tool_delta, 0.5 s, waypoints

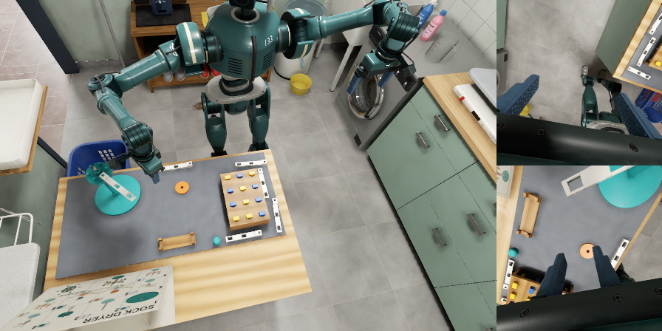R -266 816 403, -3 100 -8, -73 3 68, 38. L 439 608 656, 0 100 0, -95 0 -31, 110. Base. Camera 1070, 6 87 49, 100 -7 0

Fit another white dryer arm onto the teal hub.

R414411527499504377500 L501500501 B500500500
